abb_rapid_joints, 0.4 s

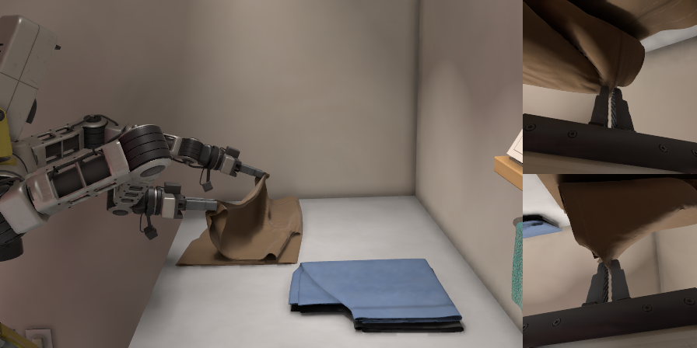R joints 115 21 -124 128 22 -97 125, 501 -100 914, 98 -13 -17, 13 99 0, 6. L joints 101 32 -113 70 -136 26 -112, 741 191 895, 90 -15 -40, 17 99 0, 6. Torso joints 242. Base. Camera 66 -1491 1350, 37 90 -24, 92 -39 -4
T_ROB_R: MoveAbsJ [115.2,21.5,-124.2,127.9,22.2,-97.3,125.1], vmax, fine, tool0;
T_ROB_R: g_MoveTo 6.5;
T_ROB_L: MoveAbsJ [100.7,32.2,-112.7,69.7,-136.0,25.9,-111.6], vmax, fine, tool0;
T_ROB_L: g_MoveTo 6.1;
Set_torso [241.6];
Set_base [0.0,0.0,0.0];

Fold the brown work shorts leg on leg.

T_ROB_R: MoveAbsJ [121.7,27.7,-123.4,120.8,24.4,-84.5,117.0], vmax, fine, tool0;
T_ROB_R: g_MoveTo 4.5;
T_ROB_L: MoveAbsJ [100.8,27.5,-112.5,62.3,-133.8,23.4,-113.5], vmax, fine, tool0;
T_ROB_L: g_MoveTo 7.6;
Set_torso [242.7];
Set_base [0.2,0.0,0.0];
